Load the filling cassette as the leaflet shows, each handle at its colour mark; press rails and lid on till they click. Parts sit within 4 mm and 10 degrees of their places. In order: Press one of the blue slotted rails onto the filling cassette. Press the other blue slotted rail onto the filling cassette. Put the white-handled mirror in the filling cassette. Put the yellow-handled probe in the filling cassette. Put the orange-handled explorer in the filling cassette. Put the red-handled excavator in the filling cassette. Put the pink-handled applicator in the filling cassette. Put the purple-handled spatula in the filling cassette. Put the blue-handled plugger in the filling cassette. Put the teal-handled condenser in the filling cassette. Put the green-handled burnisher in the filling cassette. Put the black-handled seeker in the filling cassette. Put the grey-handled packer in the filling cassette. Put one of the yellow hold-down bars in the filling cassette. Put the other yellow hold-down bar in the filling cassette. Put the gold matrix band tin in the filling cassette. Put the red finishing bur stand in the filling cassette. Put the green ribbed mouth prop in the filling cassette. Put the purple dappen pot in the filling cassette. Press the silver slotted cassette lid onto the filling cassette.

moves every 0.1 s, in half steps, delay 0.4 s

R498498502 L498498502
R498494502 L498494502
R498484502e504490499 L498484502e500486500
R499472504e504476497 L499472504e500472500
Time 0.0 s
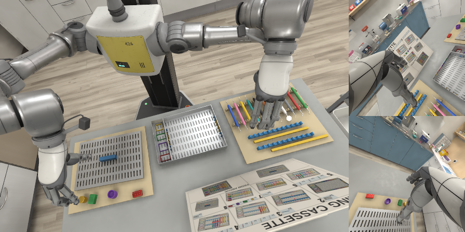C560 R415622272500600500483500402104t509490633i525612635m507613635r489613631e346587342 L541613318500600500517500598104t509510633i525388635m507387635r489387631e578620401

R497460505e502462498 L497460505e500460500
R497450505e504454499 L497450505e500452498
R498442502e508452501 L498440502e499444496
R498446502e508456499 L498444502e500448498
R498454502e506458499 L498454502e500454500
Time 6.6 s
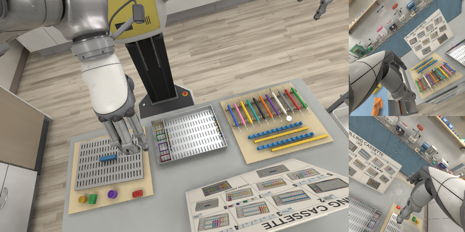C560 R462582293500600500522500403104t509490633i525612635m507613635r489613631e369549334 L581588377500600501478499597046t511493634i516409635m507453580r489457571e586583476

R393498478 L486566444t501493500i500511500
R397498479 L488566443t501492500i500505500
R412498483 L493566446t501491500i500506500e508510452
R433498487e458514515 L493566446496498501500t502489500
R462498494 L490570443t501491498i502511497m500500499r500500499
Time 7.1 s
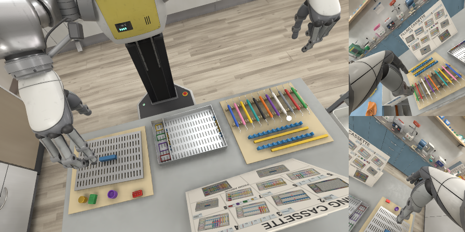C560 R435581286500600500523500403104t509490633i525612635m507613635r489613631e346552339 L579606362500600502477499597024t514479634i516426636m507453580r489457571e587575471

R486500498 L490570441t500500499i500501500m499500500r500499500
L488566443t500500501m500500501r500500501
L488566445t500496499i500503499m501500500r500501500
L486566446t502480494i503519493m500500497r500500497
L486568446t500499500i500498500m500500499r500500499
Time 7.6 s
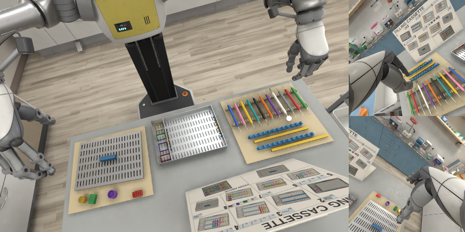C560 R418581282500600500523500403104t509490633i525612635m507613635r489613631e336554342 L577624347500600501476499597004t516465633i518438634m507453580r489457571e589587457

L489572447m500500501r500500501
L490574453m500500502r500500502
L491578463i499496501
L493578471
L495568483
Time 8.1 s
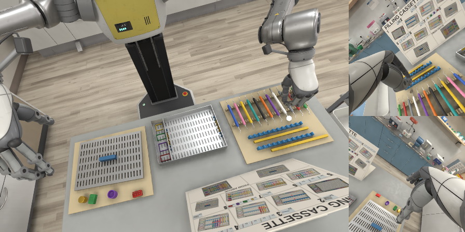C560 R418581282500600500522500403104t509490633i525612635m507613635r489613631e336554343 L575642332500600501476499597000t517460633i518441633m507453579r489457570e586605442

L497550492
L498528500
L498510502
hold
hold
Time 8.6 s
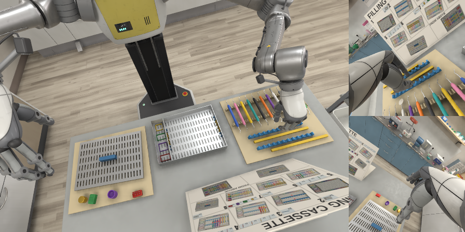C560 R418581282500600500522500403104t509490633i525612635m507613635r489613631e336554343 L573662324500600501476499597006t516465634i517434635m507453581r489457571e581618437

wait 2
L498496502
R497498505 L497494505
hold
L498496502
hold
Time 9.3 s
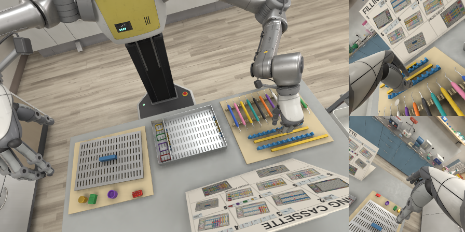C560 R418581282500600500522500403104t509490633i525612635m507613635r489613631e336554342 L573664324500600500476500597006t516465634i517434635m507453581r489457571e581619437

hold
L498508500
L498520500
L498528502
L498526502
L498522502
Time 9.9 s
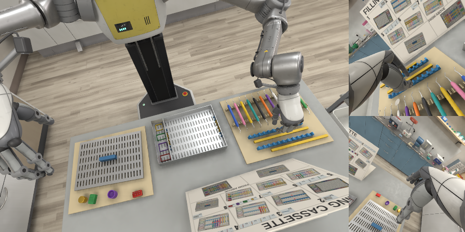C560 R418581282500600500522500403104t509490633i525612635m507613635r489613631e336554343 L573664324500600500476500597006t516465634i517434635m507453581r489457571e581619437

L498516502t500499500i500501500
L498510502t501495500i501504500
L498504502
Lt501496500i501504500
Lt500501500i500504500
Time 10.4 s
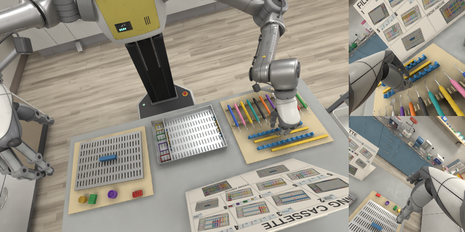C560 R418581283500600500522500403104t509490633i525612635m507613635r489613631e336554343 L573670324500600500476500597006t516465634i517434635m507453581r489457571e579622437

Lt500497499i500503499m500500499
Lt501492498i501506498m500500497r500500498
L498494502t501487496i501509496m500500496r500500497
L498478502t501488496r500500497
L494460501t501489496i502510496m500500497r500500497
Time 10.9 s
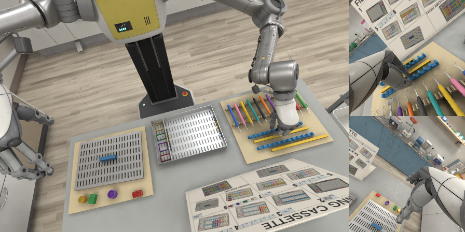C560 R418581283500600500522500403104t509490633i525612635m507613635r489613631e336554343 L573672324500600500476500597000t516462634i517439636m507453580r489457571e579623437

L482450499t501489497m500500497r500500497
L461450499t501490497m500500497r500500497
L432466496500500498500t500490497m500500497r500500497
L403486493499498496500t501489497m500500497r500499497e483520460
L389500491t501489497m500500497r500499497
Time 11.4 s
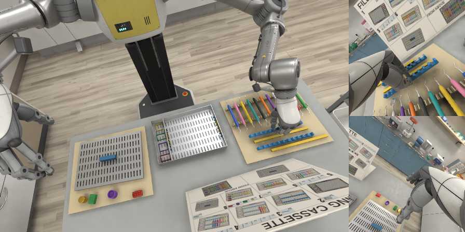C560 R418581283500600500522500403104t509490633i525612635m507613635r489613631e336554343 L573667324500600500476500597000t517460634i518438635m507453576r489456567e580620437

L386500489500500498500t501489497m500500497r500499497
L387500491500500498500t501489497m500500497r500499498
L389500491t501489497m500499497
L389502491500500498500t501489496r500498499
L388502489500500498500
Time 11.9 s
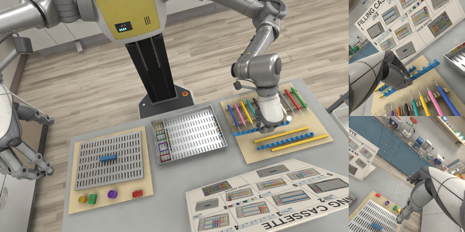C560 R418581282500600500522500403104t509490633i525612635m507613635r489613631e336554343 L551662322502600499475501597000t517460634i518439635m507452571r489455562e576625428

R498498502 L389502491500500498500
L387502491500500498500t501490497e442526433
L387500491500500498500e437522432
L391500493500500498500e434520434
L410502494
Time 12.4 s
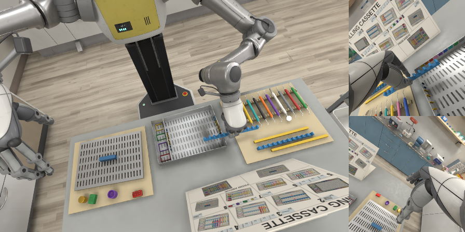C560 R418581282500600500522500403104t509490633i525612635m507613635r489613631e336554343 L523662319504600499475502597000t517460634i518438635m507451568r489453560e564635413

L432500496
L461498499500500500500
hold
hold
L503500504500500500500
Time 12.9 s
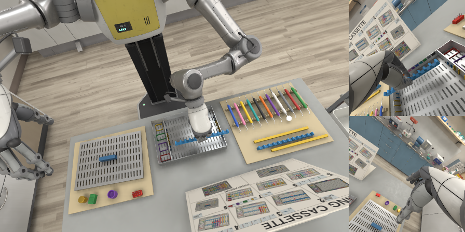C560 R418581282500600500522500403104t509490633i525612635m507613635r489613631e336554343 L495663316506600498475503597000t517460634i518439635m507451568r489453560e549640399

hold
L503502504502496502500
L505504503503494506500
L505510505
L505516505
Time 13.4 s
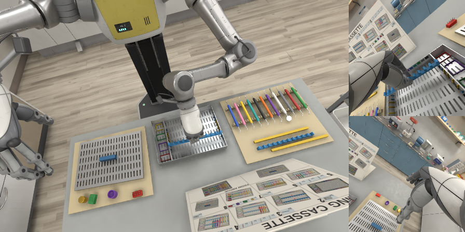C560 R418581282500600500522500403104t509490633i525612635m507613635r489613631e336554343 L493663316506600499474503597000t517460634i518439635m507451568r489453560e548640398

L503520504501500496500
L498524502503500491500
L498522500
L500518500
L500516502500500498500
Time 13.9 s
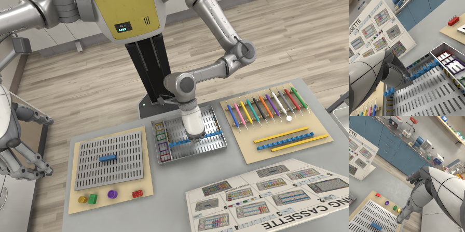C560 R418581282500600500522500403104t509490633i525612635m507613635r489613631e336554343 L494666316504600500472501596000t517460634i518439635m507451568r489453560e547642399

L501514504
hold
L500500502
hold
hold
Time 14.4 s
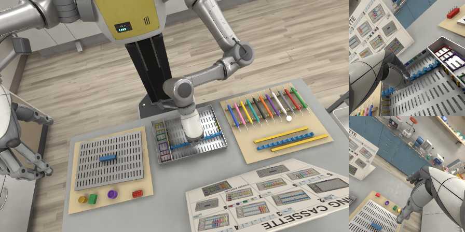C560 R418581282500600500522500403104t509490633i525612635m507613635r489613631e336554343 L494672316508600502472501596000t517460634i518439635m507451568r489453560e546644400

hold
Lt502489496i501510497
L502500502
hold
hold
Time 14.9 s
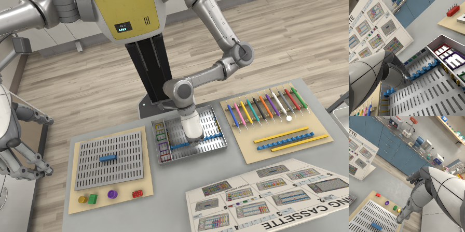C560 R418581282500600500522500403104t509490633i525612635m507613635r489613631e336554343 L494672316508600501472501596000t517460634i518439635m507451568r489453560e546644400

L502500502t502485495i502514495m500500501
L502504502t504473488i504525488m500500502r500501501
L500508502t506461479i507536479
L500512502t506461479m500500501
L500516502t506461479m500500499
L502522502t506461479r500499499
